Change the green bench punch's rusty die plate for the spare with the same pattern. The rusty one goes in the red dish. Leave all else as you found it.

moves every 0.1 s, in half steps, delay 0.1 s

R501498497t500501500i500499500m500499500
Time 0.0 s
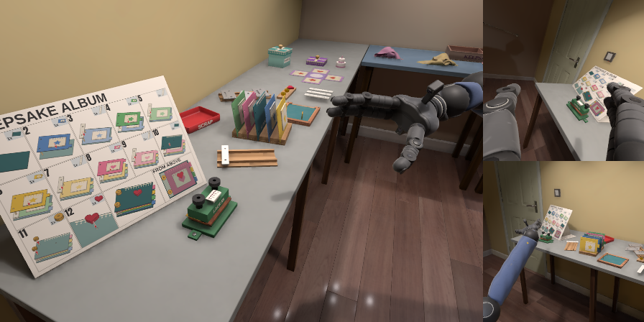C533 R562569386413507450451471582152t500408677i515590678m485590678e736606414

R504496498509500500500t500509500i500491500m500491500
R504494500520500498500t500512500i500488500m500488500
R505490502537500496500t500511499i500489499m500489499
R505488502550498495500t500508499i500490499m500490499
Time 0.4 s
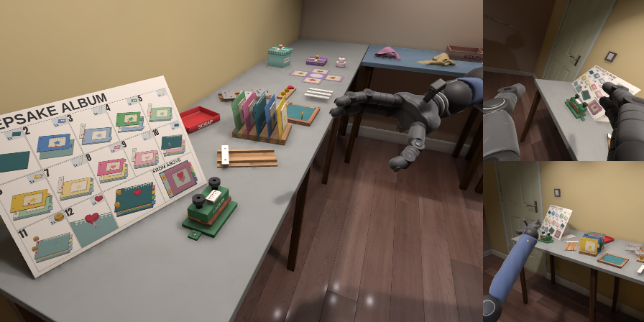C533 R563569386413512451451464579139t500418677i515580679m485580679e736604416

R508486502561496494500t500507500i500489500m500489500
R508488502561494491500t500506500i500488500m500488500
R508486502563490490500t500506500i500489500m500489500
R505486502563488490500t500507500i500495500m500495500
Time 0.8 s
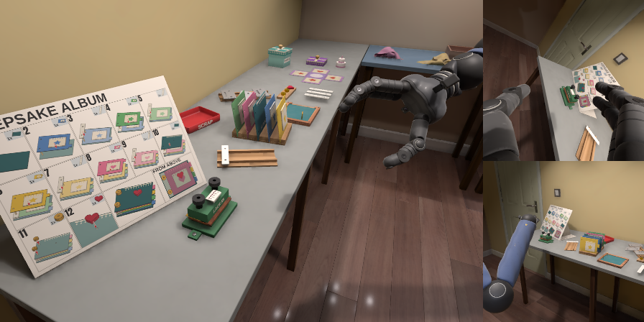C533 R564568387416535459446437556116t500427677i515566678m485566678e735584431

R505486502554488491500t500508500i500496500m500496500
R505490502541488491500t500503500i500499500m500499500
R504492500532490492500t500505501i500491500m500491500e481414536
R504492498527492492500t500501500i500499500m500499500e484406534
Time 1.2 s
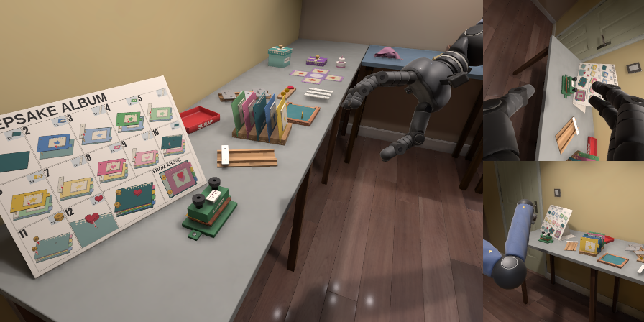C533 R565566389422553468438426527105t500434677i515561678m485561678e729560445

R504492498526492493500t500504500i500497500m500497500e486414528
R504492498526490493500i500503500m500503500
R504492498524490494500
R502492499524490494500
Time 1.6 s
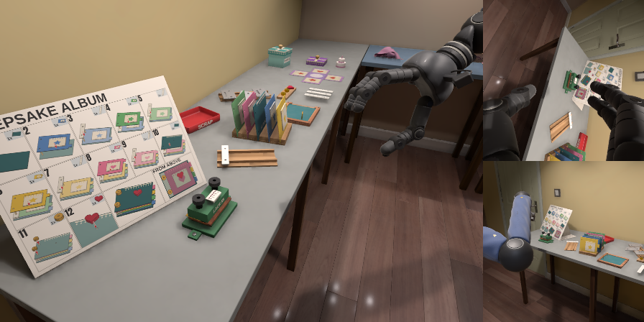C533 R566566389427563474433426508099t500438677i515559678m485559678e724545451

R502494499523490492500
R504494498525488491500
R504494498526488490500
R504492498529486491500
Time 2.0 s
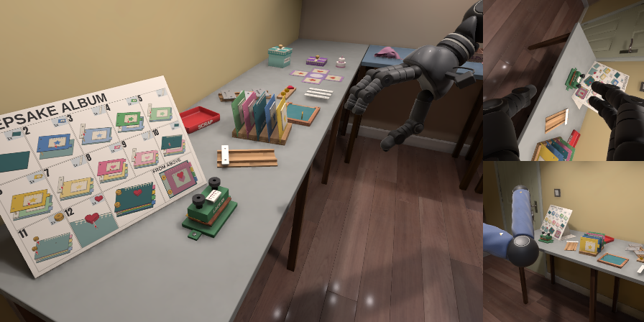C533 R566565390432571480430429490100t500438677i515560678m485560678e714545452

R504492498528486489500
R504492498526488490500e439494501
R501492497520490491500e459482504
R503494496516492491500e477466508
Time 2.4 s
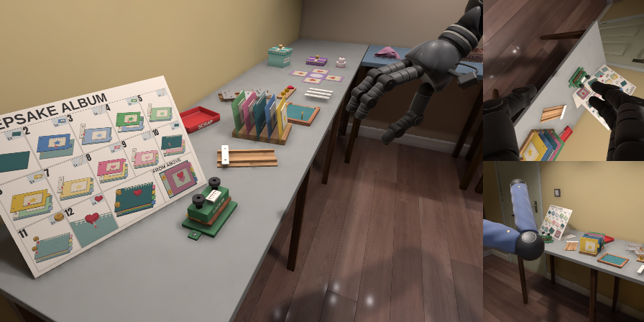C533 R567565390438578488427438471100t500438677i515560678m485560678e700546452

R504494498514494492500e491452512
R504494498512492493500e497446511
R501494497512492493500e497444511
R501494497513492495500e498448508
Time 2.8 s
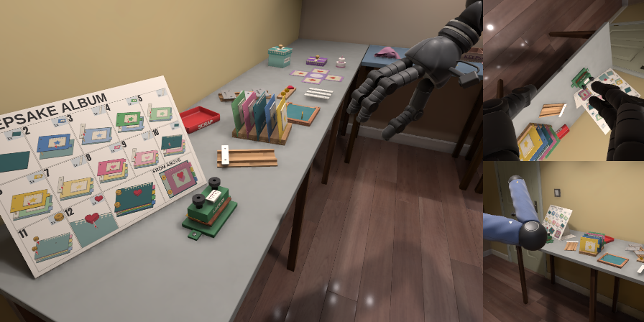C533 R567564391442581492426444462100t500438677i515560678m485560678e695537454

R502494499513492495500e497446506
R504494498512492493500e493444504
R504494498512492493500e496446505
R503494496512492493500e493448504
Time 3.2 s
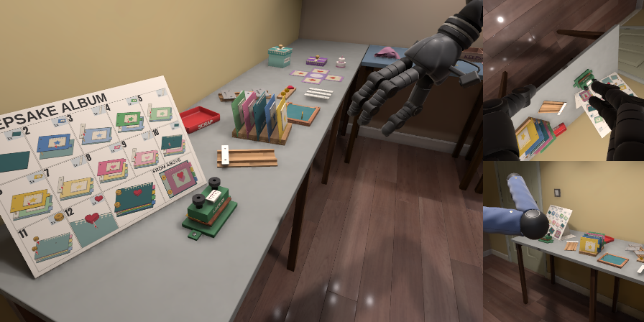C533 R568564391447585497426452452100t500438677i515560678m485560678e692526455

R504496498512492493500e492452502
R502492499512492493500e489448501
R502494499512492493500
R503496496512492493500
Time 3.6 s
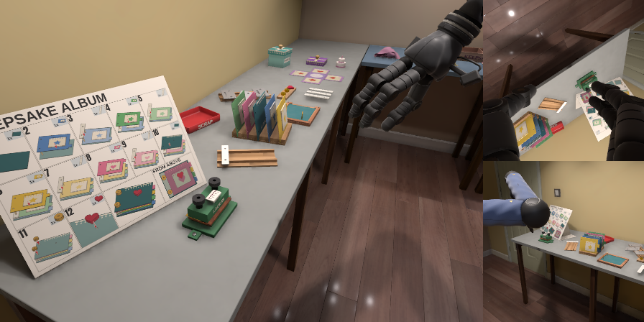C533 R568563392451587502427460444100t500438677i515560678m485560678e689514456

R503496496511492492500e489442497
R504492498513492491500e493432499
R504492498513490491500e491436496
R504496498515488490500e485440493
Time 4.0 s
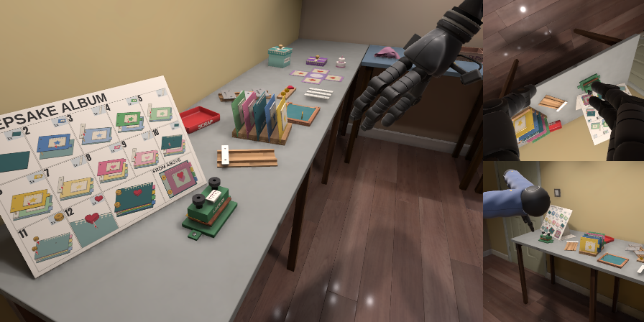C533 R568563392456589506429469437100t500438677i515560678m485560678e685503455

R502494499515488490500e482444492
R502494499515490490500e482444492
R504494498515490490500e481446490
R504494498517488489500e476440486
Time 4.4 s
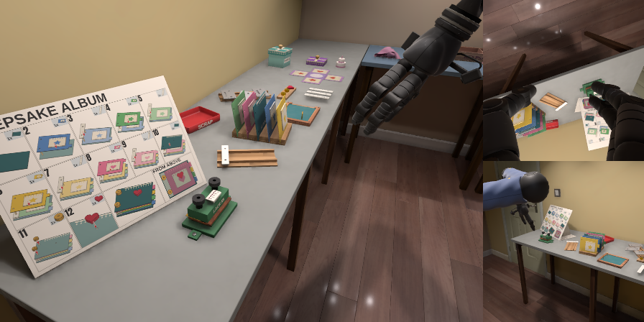C533 R569563392461591512433481428100t500438677i515560678m485560678e680490453

R504492498519486485500e470430482
R502494499516488487500e475444484
hold
R504496498
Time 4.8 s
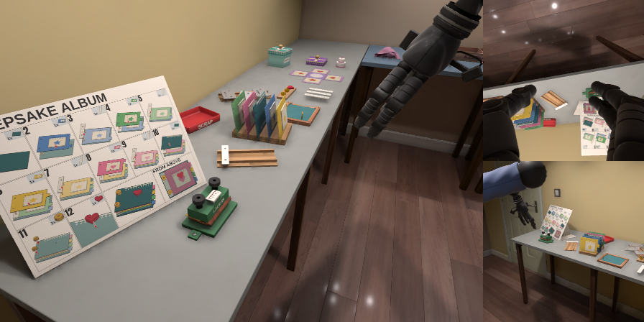C533 R569562392468593519439495421100t500438677i515560678m485560678e674477449

hold
hold
R500498496
hold
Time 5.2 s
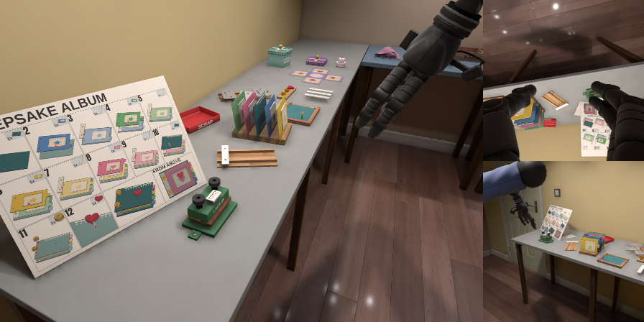C533 R570562393468593519439495421100t500438677i515560678m485560678e673476449

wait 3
R503496496
R503494494
hold
hold
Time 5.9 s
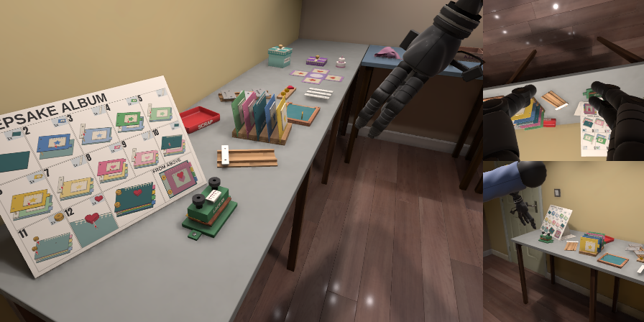C533 R570562392468593519439495421100t500438677i515560678m485560678e673476449

hold
B501499500
B506497499
B513493498
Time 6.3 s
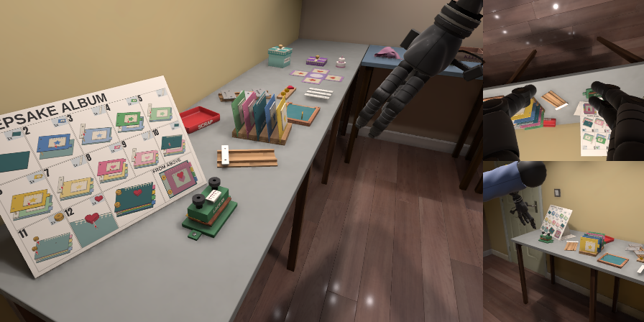C533 R570562392468593519439495421100t500438677i515560678m485560678e673476449

B520489497
B526485496
R500498500 B532481495
B538478494
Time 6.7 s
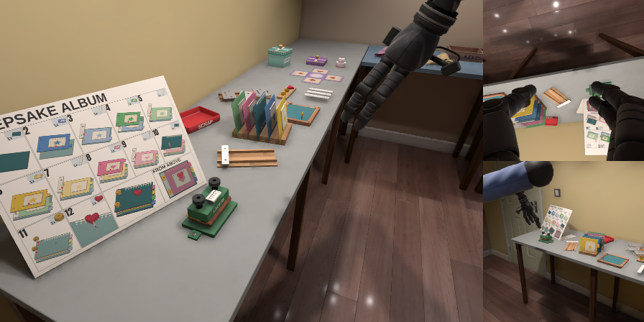C533 R564562402468593519438495422100t500438677i515560678m485560678e669476456

B543475494
B547473493
B551471492
B554469492
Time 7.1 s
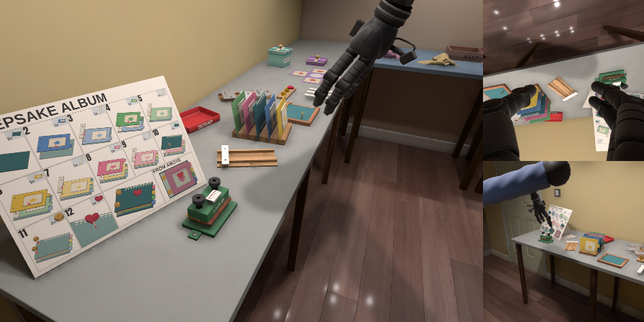C533 R553562420468593520436495423100t500438677i515560678m485560678e659476471

B557467492
B558467492
B558467491
B558467491
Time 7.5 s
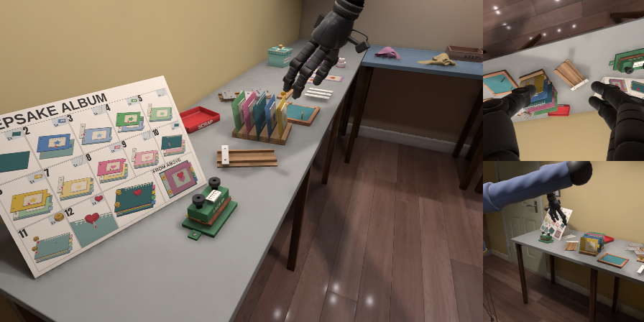C533 R539562444469593520434495425100t500438677i515560678m485560678e647476492

B556467492
B554468492
B552470492
B548473493
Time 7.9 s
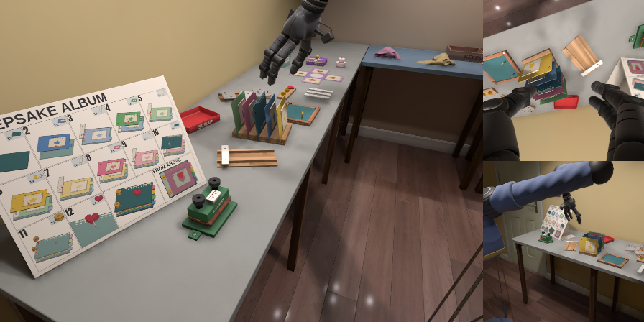C533 R527562465469593521433495426100t500438677i515560678m485560678e635476514

B543475494
B537478495
B533481495
B527485496
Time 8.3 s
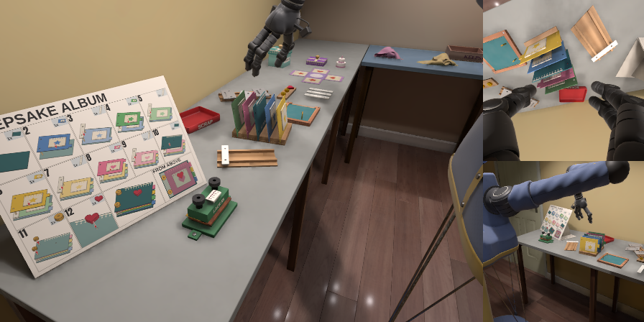C533 R516562486470593522431495427100t500438677i515560678m485560678e626476531

B520489497
B513493498
hold
hold
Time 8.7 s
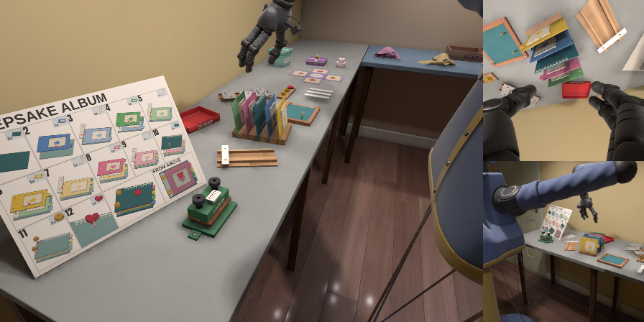C533 R512562494470593522431495428100t500438677i515560678m485560678e621476539

hold
hold
hold
hold
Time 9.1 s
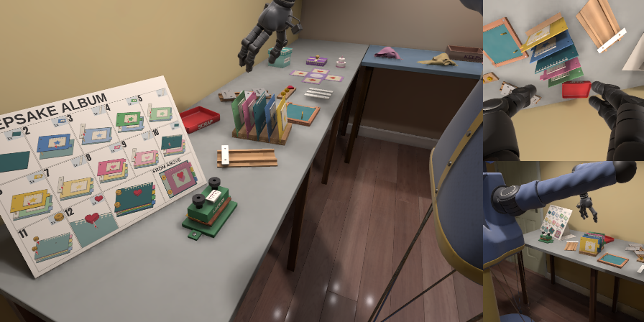C533 R513562494470593522431495428100t500438677i515560678m485560678e621476539

hold
hold
R499498482502492499500t500503500i500497500m500497500e501490497
R495502466504482495500t500511500i500489500m500489500e488468491
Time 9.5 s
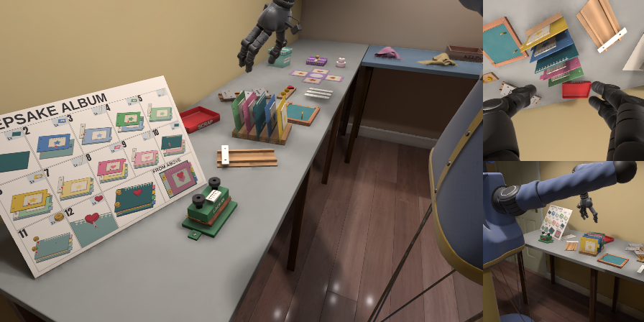C533 R512562494470593522431495428100t500438677i515560678m485560678e621476539

R492504447506472494500t500512500i500488500m500488500e476450481
R488506429508462493500i500489500m500489500e467434473
R488508411510450490500t500505500i500495500m500495500e454434470
R485508399512440489500t500503500i500497500m500497500e434452468
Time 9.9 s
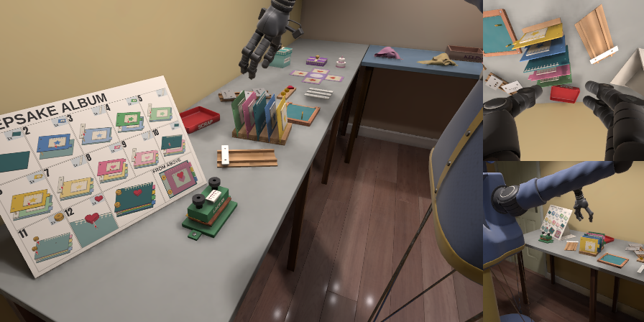C533 R510564482469593520449502414076t500450677i515548678m485548678e615465535

R483512391512438489500i500497500m500497500e426472472
R481514390510436490500t500509498i500492499m500492499e422480470
R483514391511436492500t500504499i500497500m500497500
R482512389512436493500t500499500i500501500m500501500
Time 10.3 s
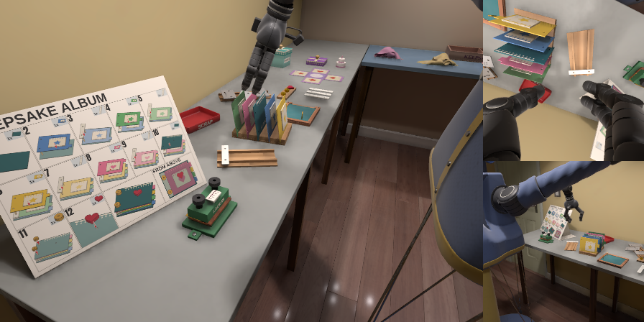C533 R506567460469594515492513401064t500456676i515543678m485543678e598455527

R481512387512436493500e414488460
R482512389512436493500e416488455
R482512389512436493500e418492454
R482512389513436495500e418496449
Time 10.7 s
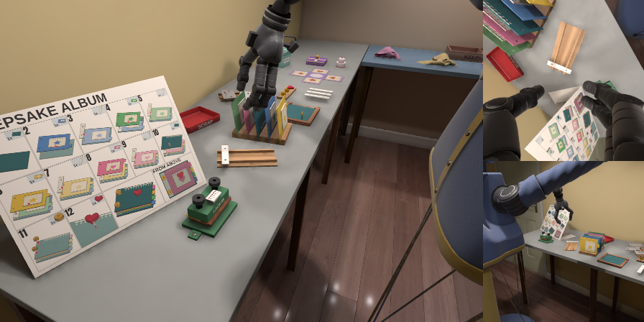C533 R503570440468594511533521408069t500453677i515545678m485545678e578450517

R482512391512436498500e421498447
R483514391512436498500e422500445
R482512389512436498500e420502441
R482512389513436500500e423512442
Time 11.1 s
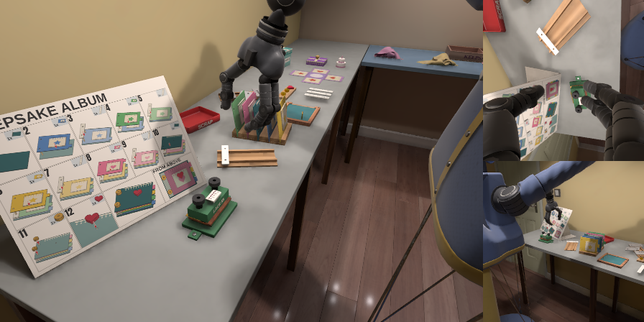C533 R498573414467594505575529440069t500453677i515545678m485545678e559448504

R482512389513436500500e421528447
R484514395512440500500e429528445
R485510406510446501500
R490510419511454503500
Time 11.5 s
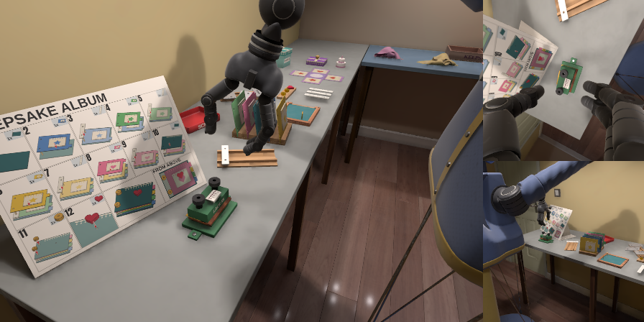C533 R494576394467594500592532477069t500453677i515545678m485545678e542450489

R492506440508466502500
R493504458504476503500
R497500479501488502500
hold
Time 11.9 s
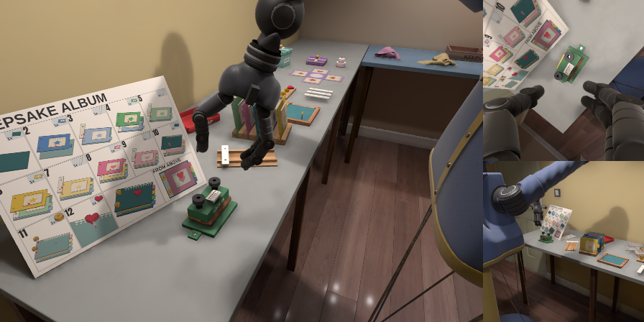C533 R492578381466594497594534505069t500453677i515545678m485545678e533451479

hold
hold
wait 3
R501500497
hold
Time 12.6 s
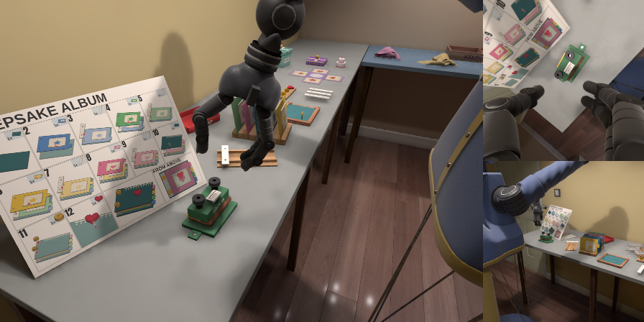C533 R492578380466594496594534505069t500453677i515545678m485545678e533451479

hold
hold
R494504497500500496500t500508500i500492500m500492500
R483510498501502493500t500512500i500488500m500488500
R468522499500506487500t500512500i500488500m500488500
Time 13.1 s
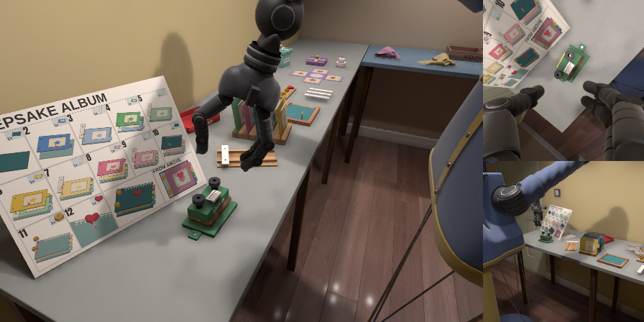C533 R491579380467594496594533505067t500454677i515544678m485544678e532452479

R456532499499510482500t500504500i500497500m500497500e478530494
R449536498498512480500t500514497i500490498m500490498
R451534497498512480500t500504499i500497499m500497499
R465526499500508484500t500512497i500490498m500490498
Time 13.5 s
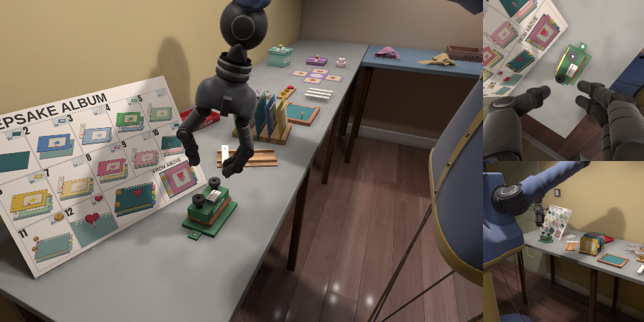C533 R485584381476597497597524500047t500465677i515534678m485534678e528458477

R478516498501504490500t500495501i500502501m500502501
R489504497501502497500
Rt500493502
hold
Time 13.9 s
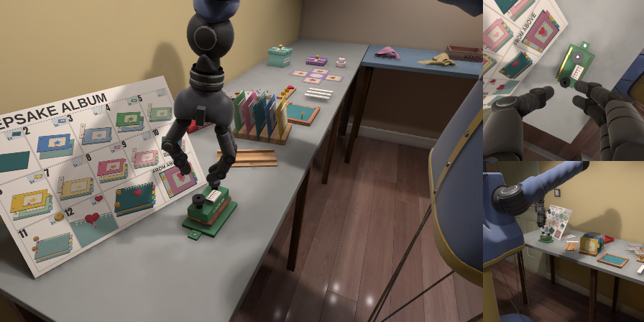C533 R478589381487599498599513495037t500469676i515529677m485529677e524462475

hold
hold
R501500497499514498500t500505500i500496500m500496500
R501502497496530497500
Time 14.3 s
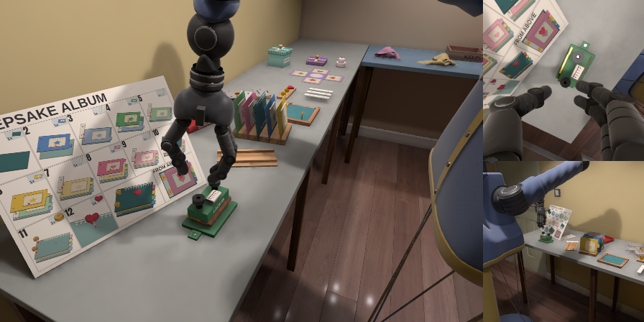C533 R478589381486599498599514495042t500467676i515531678m485531678e524462475

R501504497494556497500t500505500i500496500m500496500e496520505
R499506498491580496500i500499500m500499500
R498508496490594494500t500511497i500492498m500492498
R498508496490600494500t500503499i500498500m500498500e489536506
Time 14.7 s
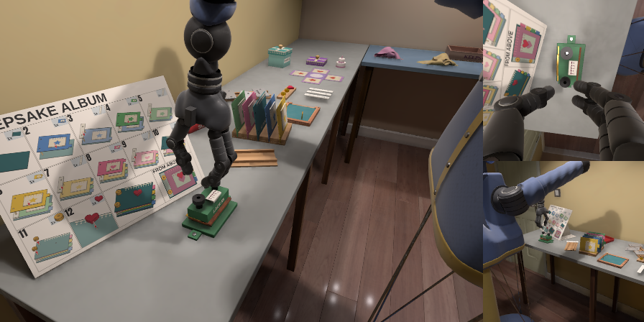C533 R477591381488599498586509450032t500473676i515527678m485527678e523466476

R500508496492602493500t500499501e488530500
R499508494494602494500e487528498
R500508496494604494500e488534500
R499508494494604494500t500499500e489536501
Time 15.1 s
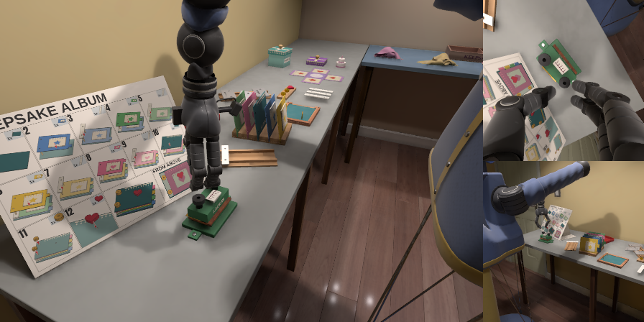C533 R477593380492600499530501405028t500474677i515525678m485525678e521472476

R498508496495604496500e491536505
R498510496495604496500e491540505
R498508496497604495500e492538507
R500508496497604495500e491536500
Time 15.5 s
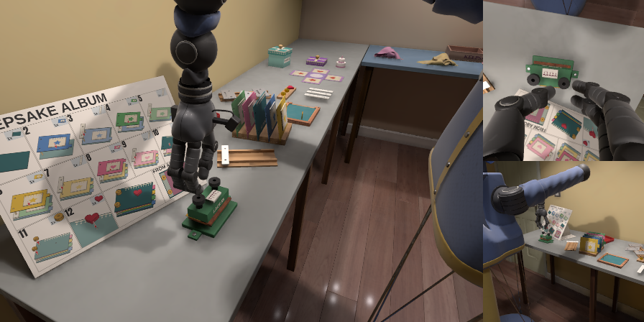C533 R476595380495600499466498406029t500474677i515525678m485525678e519479476

R500508496500602496500e493504492
R499508494500596496500e499454478
R500504496501582497500e501454481
R499500498501556497500e501474490
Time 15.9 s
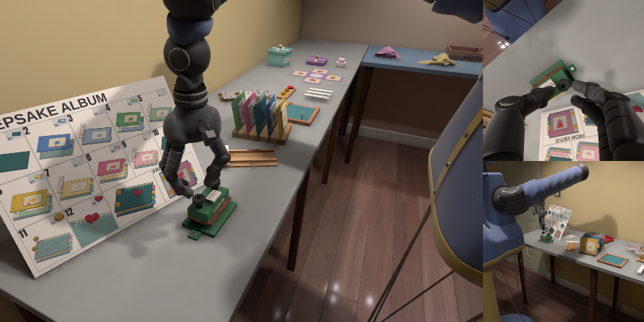C533 R476597380499600500408499460029t500474677i515525678m485525678e517478473

R501502497499532498500e502486495
R499500498500512500500
hold
R501496497500500500500
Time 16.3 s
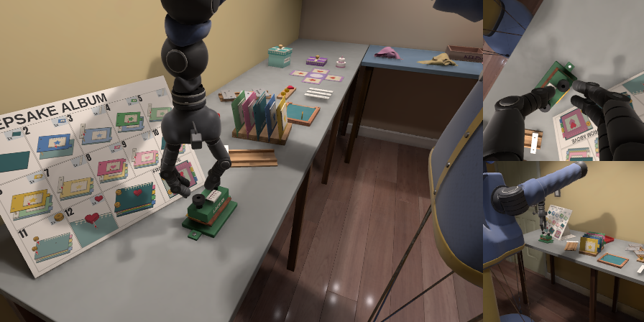C533 R476598380500600500402500480029t500474677i515525678m485525678e517474471

hold
hold
R504504498500506500500
R505512497500512500500
R505520497500516500500
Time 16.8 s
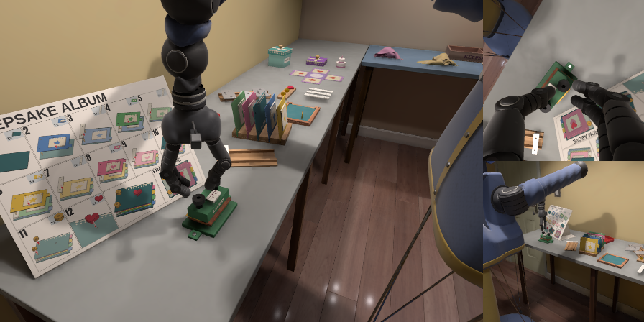C533 R476598380500600500401500483029t500474677i515525678m485525678e518474471

R504526498501516502500
R504524498501512502500
R503518496t500504500i500497500m500497500
R501510497t500505500i500496500m500496500
